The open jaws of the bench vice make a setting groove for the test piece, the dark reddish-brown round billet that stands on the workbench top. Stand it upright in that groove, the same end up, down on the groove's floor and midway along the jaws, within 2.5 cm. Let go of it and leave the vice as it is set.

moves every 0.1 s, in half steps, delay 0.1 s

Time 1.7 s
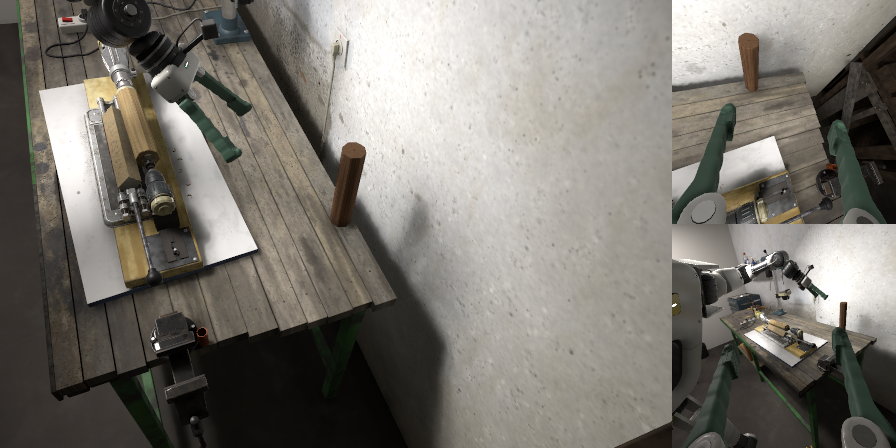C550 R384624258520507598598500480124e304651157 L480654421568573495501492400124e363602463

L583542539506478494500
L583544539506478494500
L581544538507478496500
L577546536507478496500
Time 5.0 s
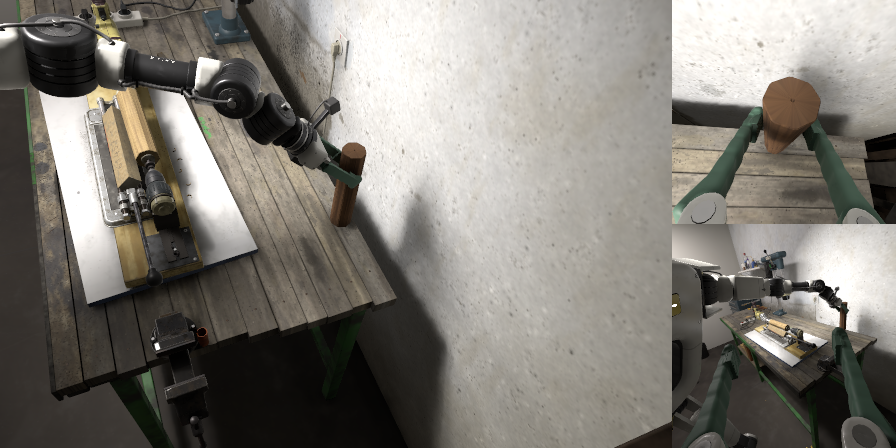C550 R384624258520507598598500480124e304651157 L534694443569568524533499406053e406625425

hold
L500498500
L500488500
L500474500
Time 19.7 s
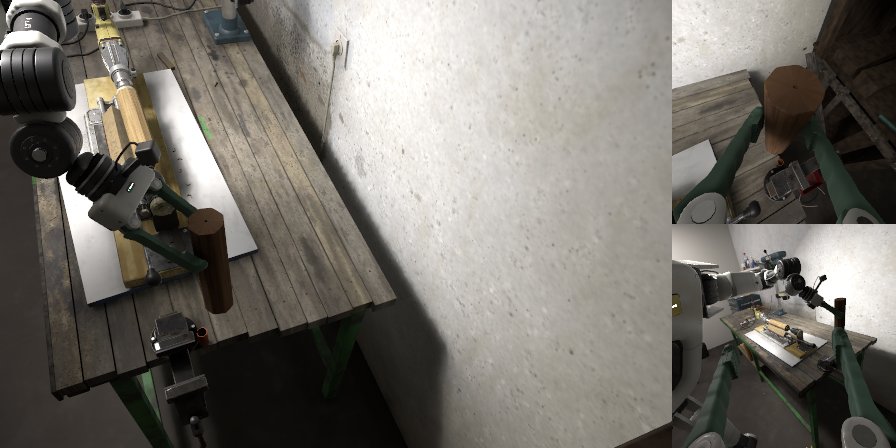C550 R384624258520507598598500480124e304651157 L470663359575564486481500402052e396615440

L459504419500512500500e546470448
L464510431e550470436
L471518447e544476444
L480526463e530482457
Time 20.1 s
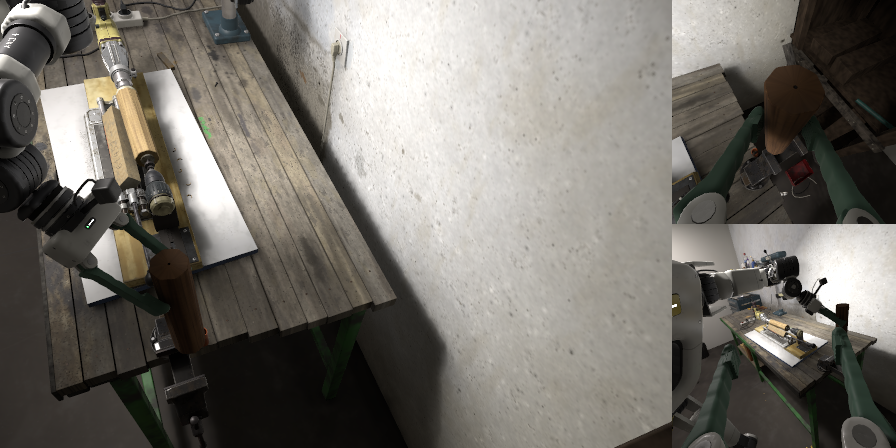C550 R384624258520507598598500480124e304651157 L462664343573565479473500404052e406609428

L489524481e515490475
L494516494e505494492
L497508499e500498500
Le499500503
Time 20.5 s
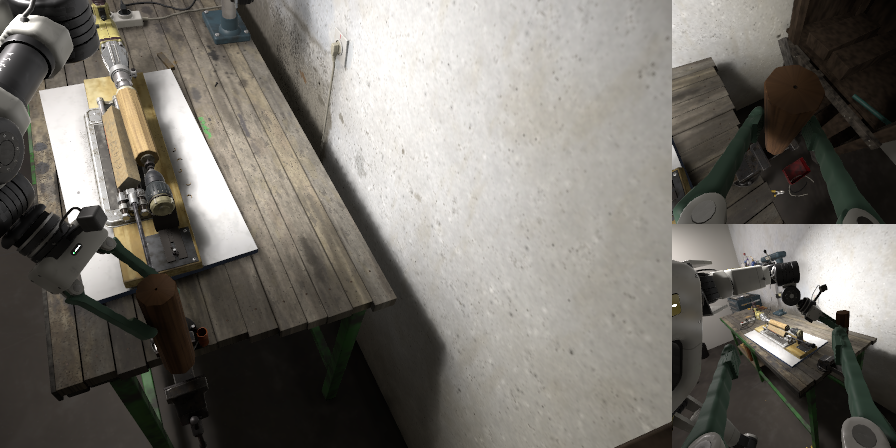C550 R384624258520507598598500480124e304651157 L458669336573565480473500404052e410607422

hold
hold
L497508499
L497520499e501502502
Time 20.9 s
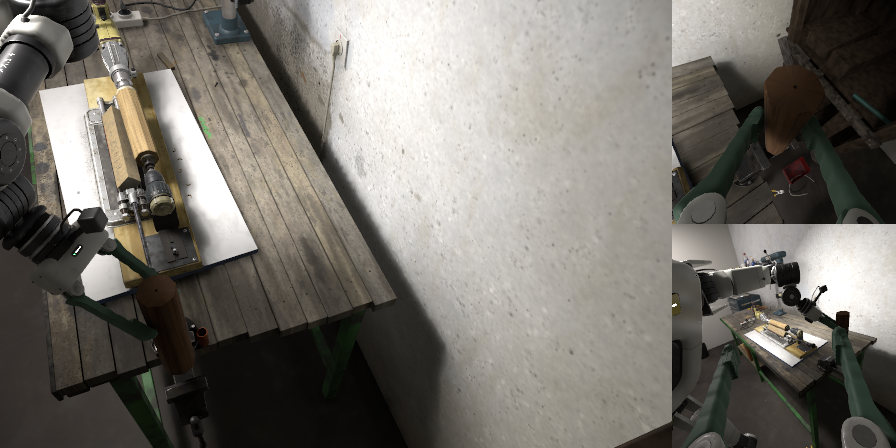C550 R384624258520507598598500480124e304651157 L458670336573565479473500404052e410607422

L500532500e499508505
L500536500
L498540501
L498538501
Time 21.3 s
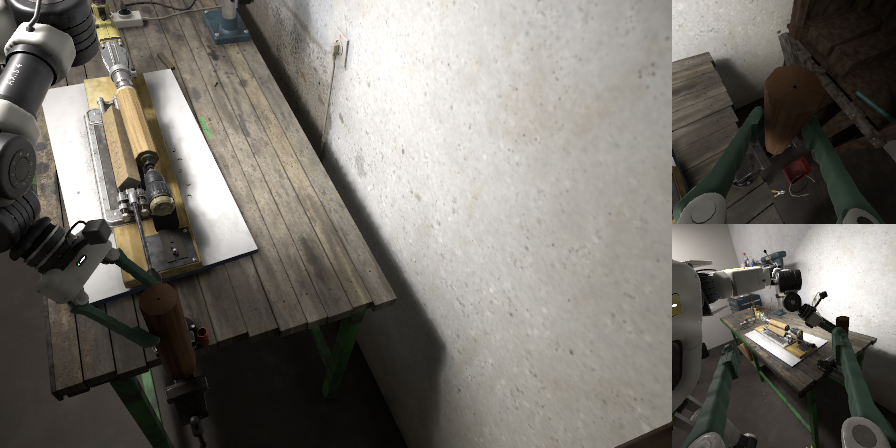C550 R384624258520507598598500480124e304651157 L458676336573565480473500404052e410609422

L498530501500502500500
L498522501
L499514498
L499508498
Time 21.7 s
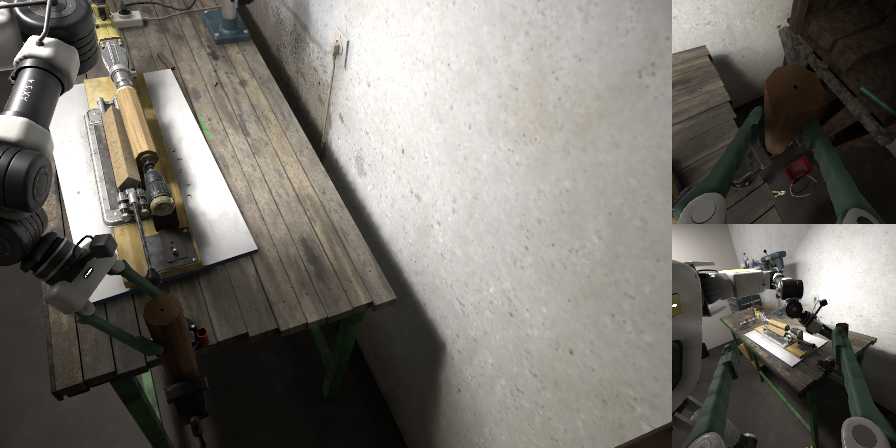C550 R384624258520507598598500480124e304651157 L458684336573565479473500404052e409614424

hold
L498500501
hold
hold
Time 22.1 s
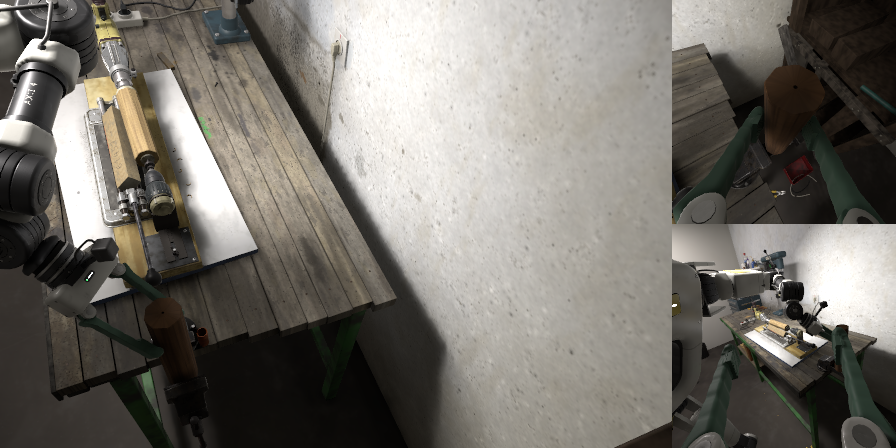C550 R384624258520507598598500480124e304651157 L458685336573565479473500404052e408615425

L500498500
L500500500
L500504500
L500506500
L500498500
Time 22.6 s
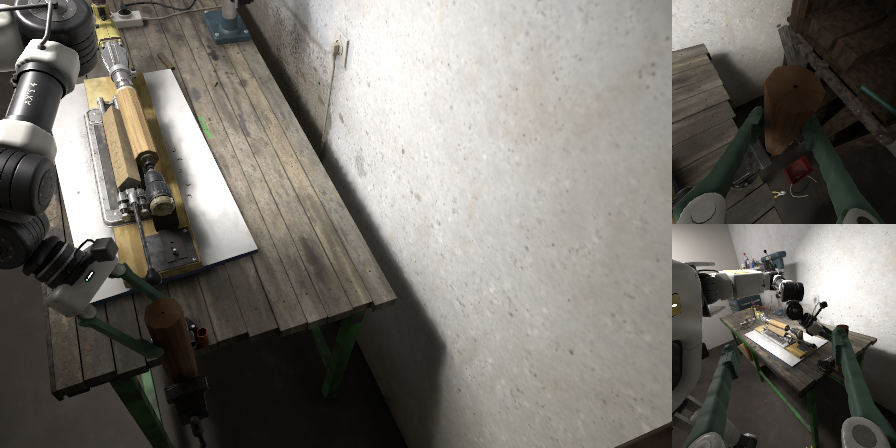C550 R384624258520507598598500480124e304651157 L458685336573565479473500404052e408615425

hold
hold
hold
hold
hold
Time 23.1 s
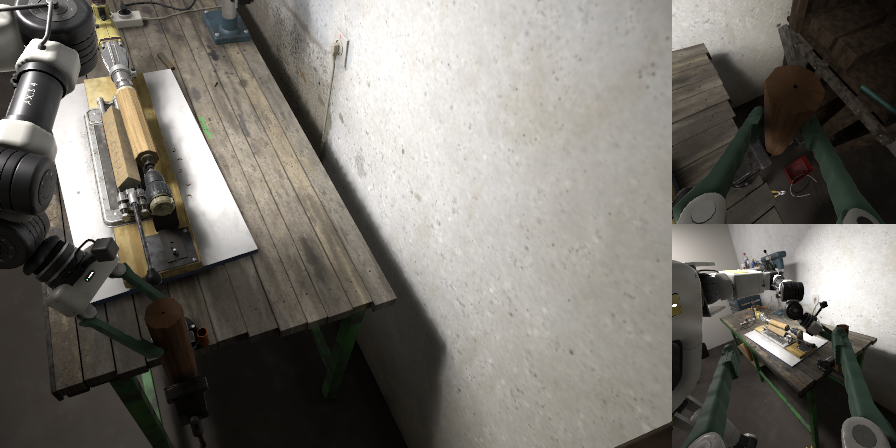C550 R384624258520507598598500480124e304651157 L458685336573565479473500404052e408615425

L500500500500500500540
L500500500500500500540
L500500500500500500540
L498500501500500500540
L500502500500500500540
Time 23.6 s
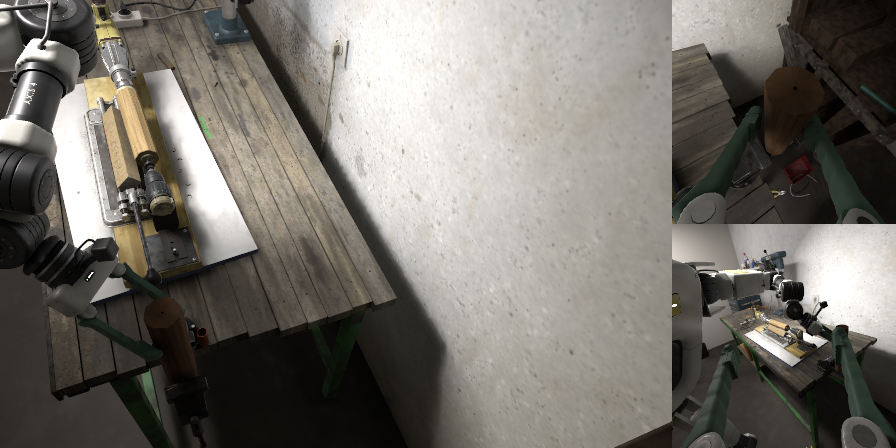C550 R384624258520507598598500480124e304651157 L458685336573565479473500404066e408615425

L500502500500500500540
L500500500500500500530
hold
hold
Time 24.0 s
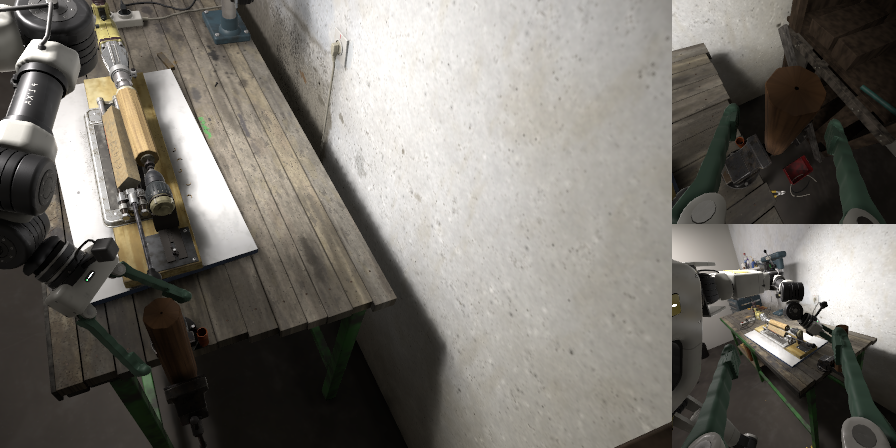C550 R384624258520507598598500480124e304651157 L458685336573565479473500404116e408615425

hold
hold
hold
L500498500
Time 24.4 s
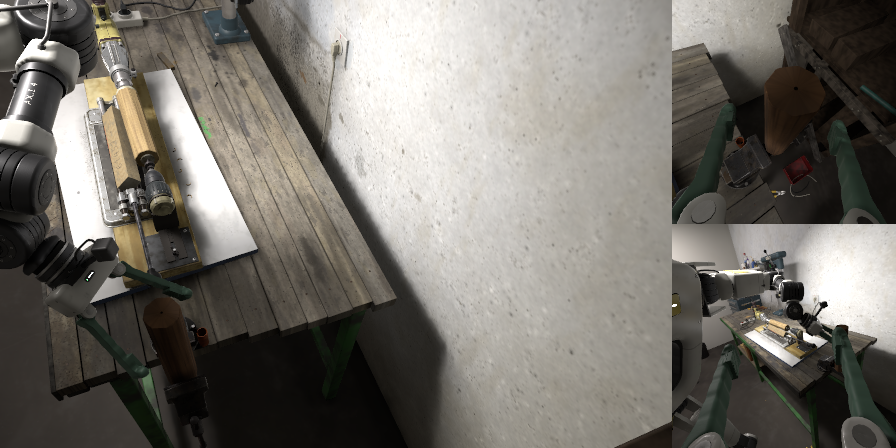C550 R384624258520507598598500480124e304651157 L458685336573565479473500404124e408615425

L496490500
L492480502
L489468502
L484456505501500502500e511460487
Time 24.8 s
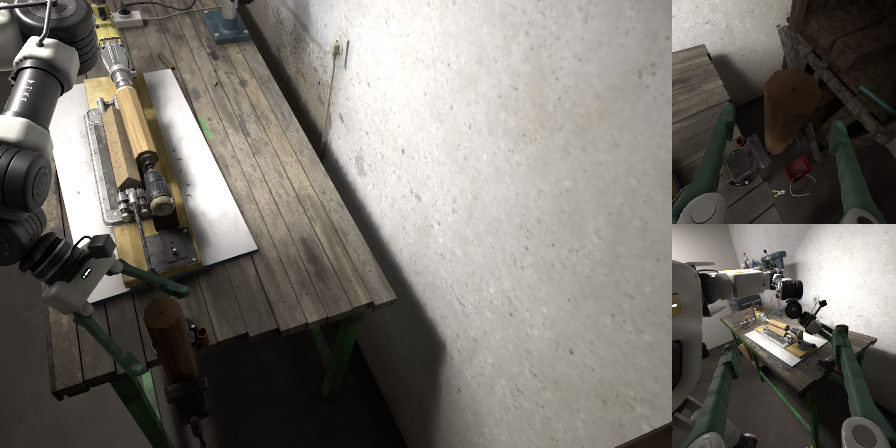C550 R384624258520507598598500480124e304651157 L457683336573565479472500404124e408614425

L480444505502500503500e514434485
L476436507501500506500e507416480
Re500500500 L475430508502498508500e503408482
L474426511504498507500e493400483
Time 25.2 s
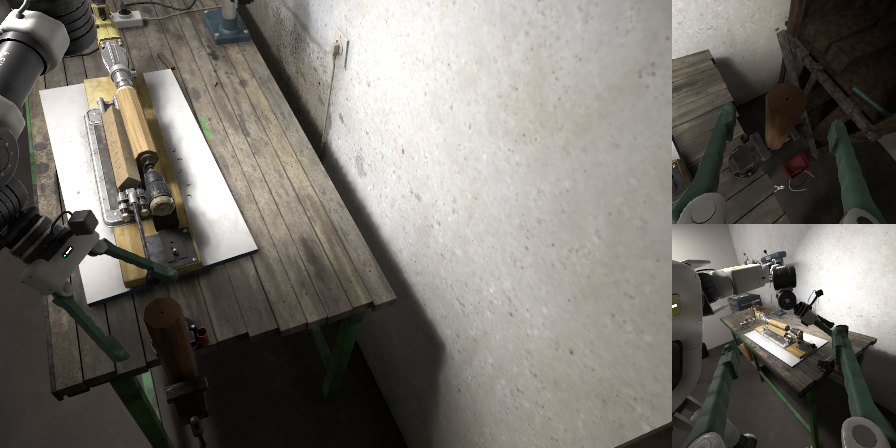C550 R384624258520507598598500480124e304651157 L453671337572566478472499404124e410602422

L476428507504500507500e486406492
L477446509504500507500e484426496
L484454505e483438498
L489466502500498504500e486454499
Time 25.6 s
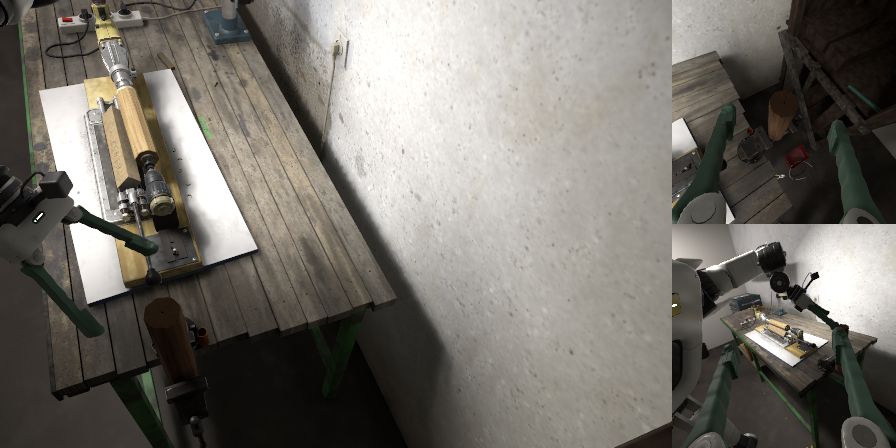C550 R384624258520507598598500480124e304651157 L447656339569570480472500404124e407583421

L492482502
L498492501501500502500
hold
hold
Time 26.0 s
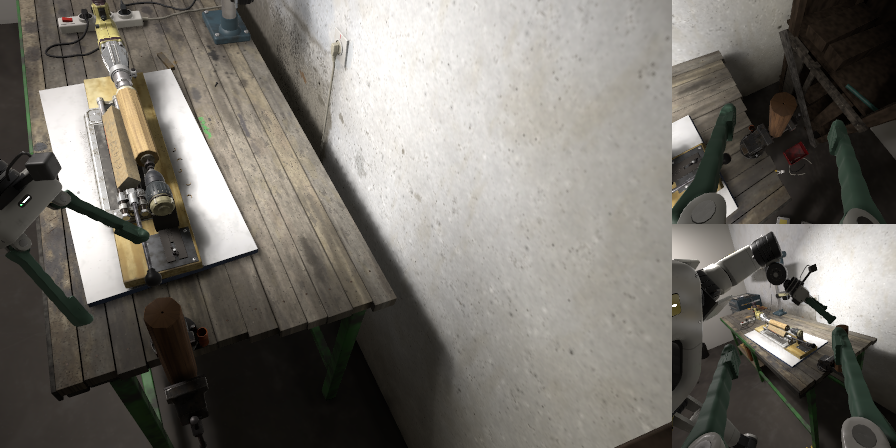C550 R384624258520507598598500480124e304651157 L445652339567571481473500404124e405577421

hold
hold
hold
hold
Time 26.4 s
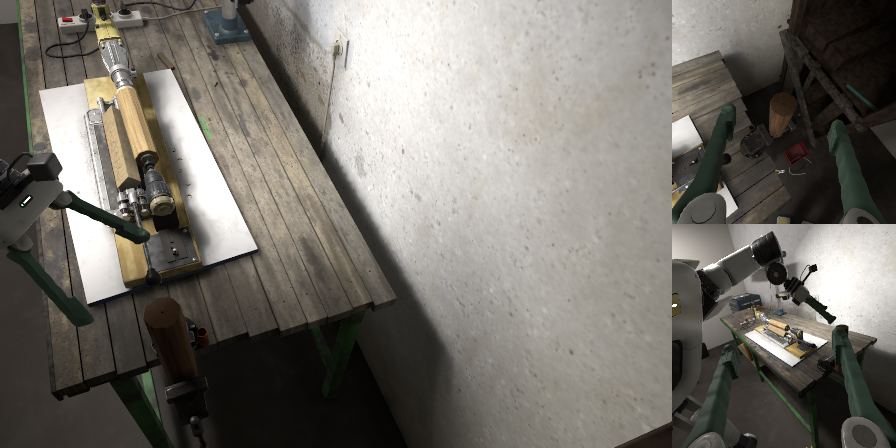C550 R384624258520507598598500480124e304651157 L446652339567571481473500404124e405577421

hold
hold
hold
hold
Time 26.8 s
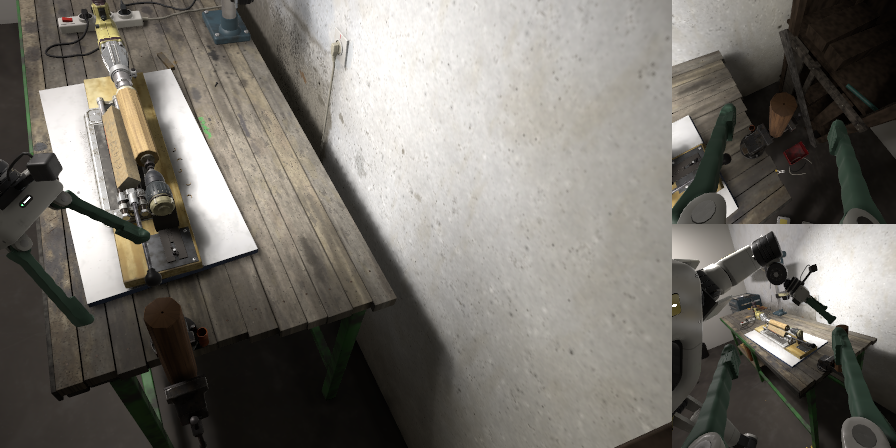C550 R384624258520507598598500480124e304651157 L446652339567571481473500404124e405577421

done
